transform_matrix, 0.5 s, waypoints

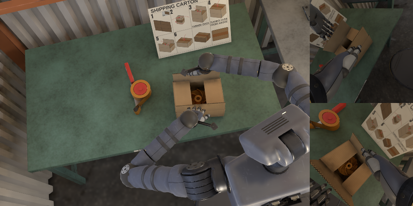R 551 56 211, -45 -4 -89, 89 7 -45, 30, tips 56 104 75, 26 143 97, 4 153 102, -18 145 97, -40 123 85. L 355 152 197, -27 17 -95, -79 53 32, 30, tips 55 -104 74, 27 -143 97, 5 -154 102, -18 -145 97, -40 -123 85. Base. Camera -93 280 1674, 39 1 -92, -26 -96 -12
right matrix: -0.082 0.888 -0.453 0.551 0.997 0.074 -0.035 0.056 0.003 -0.454 -0.891 0.211; gripper: 0.030; thumb: 0.056 0.104 0.075; index: 0.026 0.143 0.097; middle: 0.004 0.153 0.102; ring: -0.018 0.145 0.097; little: -0.040 0.123 0.085
left matrix: -0.554 -0.788 -0.267 0.355 -0.833 0.526 0.172 0.152 0.005 0.318 -0.948 0.197; gripper: 0.030; thumb: 0.055 -0.104 0.074; index: 0.027 -0.143 0.097; middle: 0.005 -0.154 0.102; ring: -0.018 -0.145 0.097; little: -0.040 -0.123 0.085
base: 0.000 0.000 0.000

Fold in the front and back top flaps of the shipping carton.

right matrix: -0.082 0.888 -0.453 0.488 0.997 0.074 -0.035 0.070 0.003 -0.454 -0.891 0.177; index: 0.027 0.143 0.096; middle: 0.004 0.153 0.101; little: -0.039 0.122 0.086
left matrix: -0.489 -0.854 -0.177 0.407 -0.872 0.479 0.096 0.132 0.003 0.202 -0.979 0.151; gripper: 0.029; middle: 0.004 -0.152 0.103; little: -0.040 -0.122 0.085
